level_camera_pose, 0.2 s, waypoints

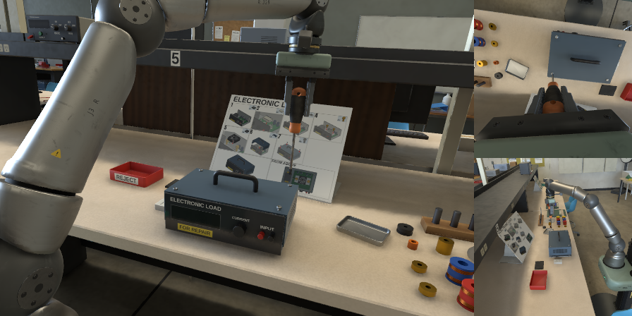R 140 101 695, 0 100 0, -99 0 11, 32. Base. Camera 388, 2 30 95, 100 -6 0
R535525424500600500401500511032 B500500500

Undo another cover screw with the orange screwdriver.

R536525426500600500416500554022 B501500500
